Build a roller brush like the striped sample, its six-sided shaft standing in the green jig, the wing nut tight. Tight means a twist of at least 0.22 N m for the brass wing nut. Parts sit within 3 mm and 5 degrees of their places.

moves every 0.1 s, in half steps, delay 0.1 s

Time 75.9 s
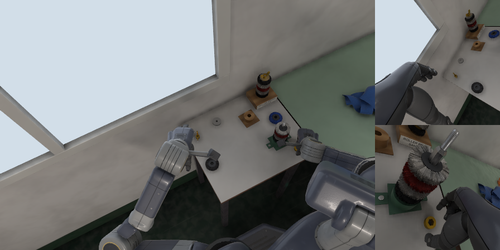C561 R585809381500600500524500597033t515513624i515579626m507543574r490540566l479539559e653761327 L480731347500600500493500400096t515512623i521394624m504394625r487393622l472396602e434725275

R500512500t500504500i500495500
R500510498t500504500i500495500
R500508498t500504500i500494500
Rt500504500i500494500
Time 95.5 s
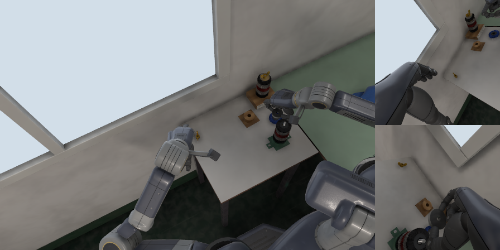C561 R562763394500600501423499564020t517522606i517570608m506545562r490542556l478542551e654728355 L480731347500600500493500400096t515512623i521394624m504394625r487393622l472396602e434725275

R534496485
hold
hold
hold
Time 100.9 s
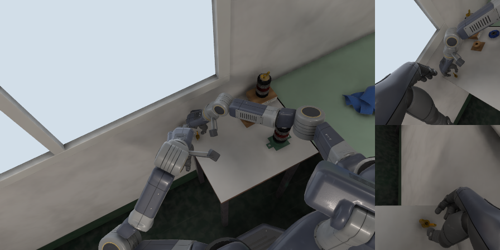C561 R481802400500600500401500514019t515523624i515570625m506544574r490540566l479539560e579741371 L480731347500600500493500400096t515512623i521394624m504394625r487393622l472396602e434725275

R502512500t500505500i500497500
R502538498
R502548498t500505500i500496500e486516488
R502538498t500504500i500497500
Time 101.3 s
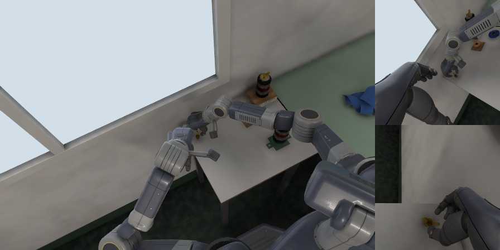C561 R481809400500600500401500514013t515528624i515567625m506544574r490540566l479539560e577743369 L480731347500600500493500400096t515512623i521394624m504394625r487393622l472396602e434725275

R504522499t500504500i500496500
Ri500496500
Rt500503500i500496500
Rt500504500i500496500
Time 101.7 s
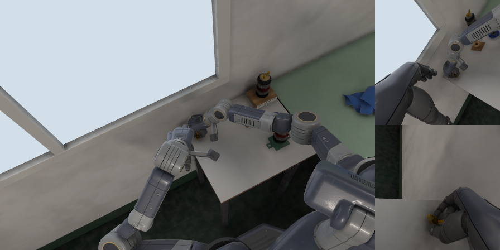C561 R481812400500600500401500514007t516532624i516563625m506544574r490540566l479539560e577744368 L480731347500600500493500400096t515512623i521394624m504394625r487393622l472396602e434725275

Ri500496500
Rt500503499i500497499l500500499
Rt500508497i501492497m500500498r500500497l500500498
R502488498t501513495i502487495m500500497l501500497
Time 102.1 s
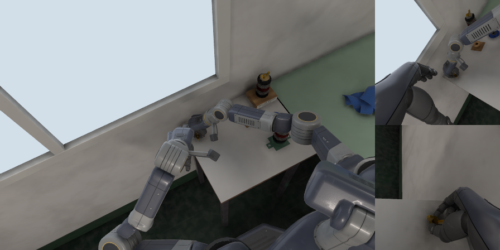C561 R481812400500600500401500514005t515533624i515561625m506544574r490540565l479539559e577744368 L480731347500600500493500400096t515512623i521394624m504394625r487393622l472396602e434725275

R504470497m500500497r500500497
R516444498500506500500t502513496m500500497r500500497l501500497
R536420497500514500500m500500497r500500497
R558414494500520500500m500500497r500500497l500500498e574462534
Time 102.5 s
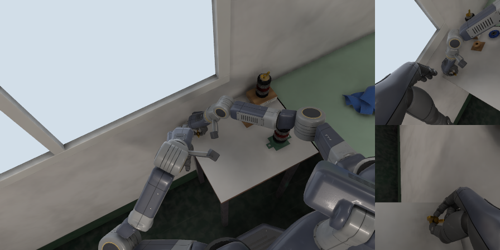C561 R484800399500600500402500519004t515534624i516560625m507544570r491540561l479539555e584741372 L480731347500600500493500400096t515512623i521394624m504394625r487393622l472396602e434725275

R572418492500522500500m500500497r500500497l500500498
R579426491500522500500
R586432492500520500500m500500497r499501497l500501498
R590440491498520498500e585476504
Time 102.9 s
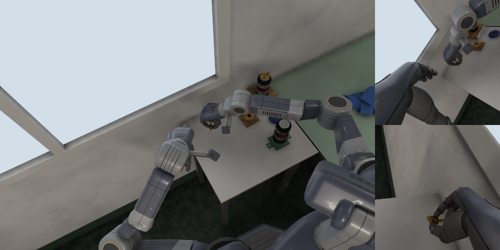C561 R501784398500600501406499534004t515534624i516560625m507544566r490540558l479540553e604734376 L480731347500600500493500400096t515512623i521394624m504394625r487393622l472396602e434725275

R594444491498520498500m500500497e585476498
R596448490500520500500m500500497r500501499l500501499e583482490
R598452490500522500500e585482484
R600456490498522498500e584484478
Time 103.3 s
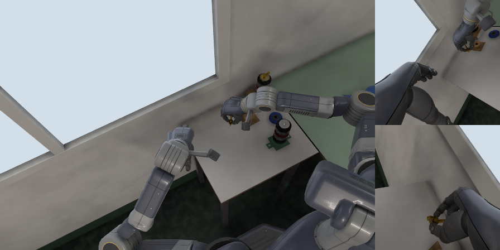C561 R522773395499600501413499549004t515534624i516560625m507545563r490541557l478541552e623729374 L480731347500600500493500400096t515512623i521394624m504394625r487393622l472396602e434725275

R602460489498520498500m500501500r500502499l500501499e585488470
R604466489498520498500e585492461
R604470491500520500500e582490454
R604474491500520500500e581492446
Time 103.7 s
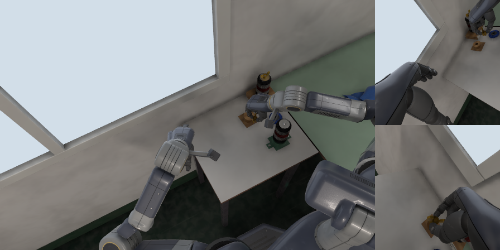C561 R544765393499600501422499562004t515534624i516560625m507545563r490543556l478542551e642727365 L480731347500600500493500400096t515512623i521394624m504394625r487393622l472396602e434725275

R605480489498522498500e580496438
R596486490498520498500e568500438
R576492493500514498500e551502446
R548498495500508500500e529500463
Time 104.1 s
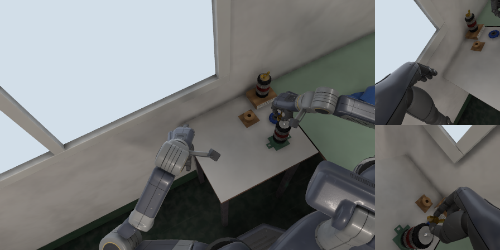C561 R565762391500600500432500573004t515534624i516560625m507545563r490543556l478542551e657727351 L480731347500600500493500400096t515512623i521394624m504394625r487393622l472396602e434725275

R520500497e512500484
R504498497
R500498498
hold
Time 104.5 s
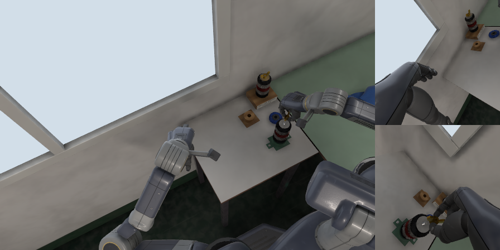C561 R568762390500600500433500574004t515534624i516560625m507545563r490543556l478542551e659727348 L480731347500600500493500400096t515512623i521394624m504394625r487393622l472396602e434725275

R500508498
R500524498
R500530498
R502526498
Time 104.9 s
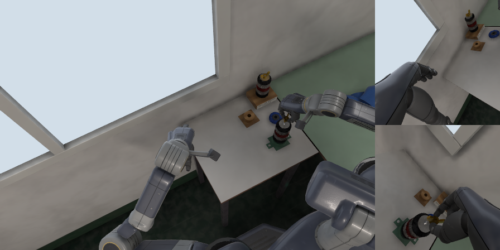C561 R567766390500600500433500574004t515534624i516560625m507545563r490543556l478542551e659729348 L480731347500600500493500400096t515512623i521394624m504394625r487393622l472396602e434725275

R502518498
R500514498
R500512498
R502510500
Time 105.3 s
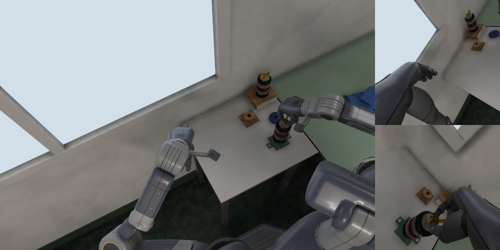C561 R567770390500600500433500574004t515534624i516561625m507545563r490543556l478542551e659733346 L480731347500600500493500400096t515512623i521394624m504394625r487393622l472396602e434725275

R502508498500522500500e487518506
R500504498500562500500t503513496e464526529
R498500498500588500500
R500498498500600500500
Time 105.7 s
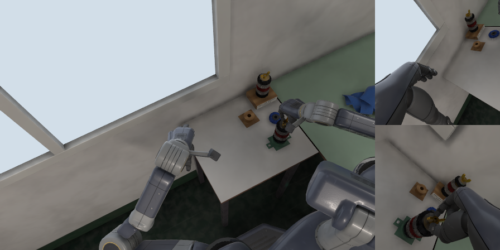C561 R568772390500600500458500591004t515534624i516561625m507545563r490543556l478542551e656736349 L480731347500600500493500400096t515512623i521394624m504394625r487393622l472396602e434725275

R500496498502590500500
R500496498502550498500e449502542
hold
hold
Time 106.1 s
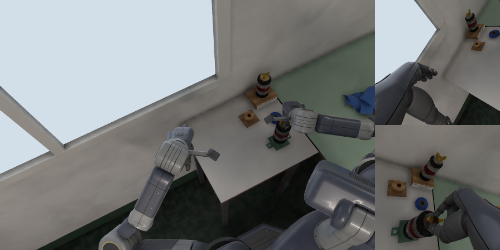C561 R567771391500600500507500600004t514534624i516560625m507545563r490543556l478542551e642739360 L480731347500600500493500400096t515512623i521394624m504394625r487393622l472396602e434725275

hold
R500498500500500500500t502508498i501493498
R500496502t500501500i500499500
R501496506t500499500i500501500
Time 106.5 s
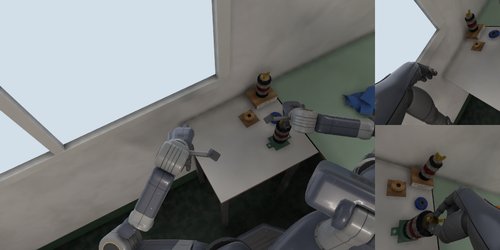C561 R567771391500600500507500600005t515533624i516561625m507545563r490543556l478542551e642739361 L480731347500600500493500400096t515512623i521394624m504394625r487393622l472396602e434725275

R501498510t500498500i500503500
R501498508t500498499i500504500
Rt501496499i500507500m500499502r500499501l500499501
Rt501487499i500515500m500501504r500499502
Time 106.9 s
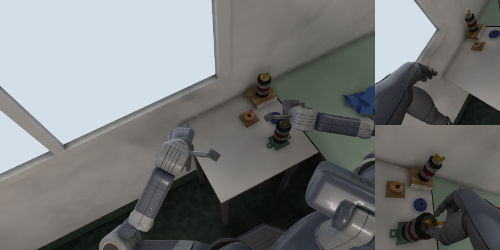C561 R567771392500600500507500600014t514526624i516565625m507545563r490543556l478542551e642739361 L480731347500600500493500400096t515512623i521394624m504394625r487393622l472396602e434725275

Rt501477499i499522501m500498507r500498506l501498505
Rt501473500i500524501m499498508r500499504l501499503
Rt500484500i500516500m499499506r500499507l501499505
Rt500494500m500500504l500499504
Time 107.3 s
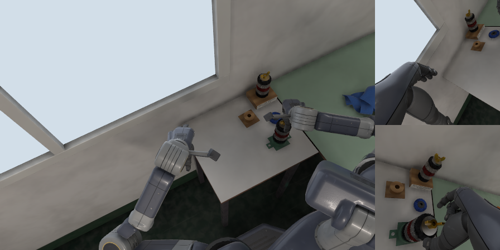C561 R567771392500600500507500600051t515501624i515590626m506543571r490541561l478540555e642739361 L480731347500600500493500400096t515512623i521394624m504394625r487393622l472396602e434725275

R499500504r500499503l500499504
R491500523t500501500m500500501r500500502
R483500539
R477500538
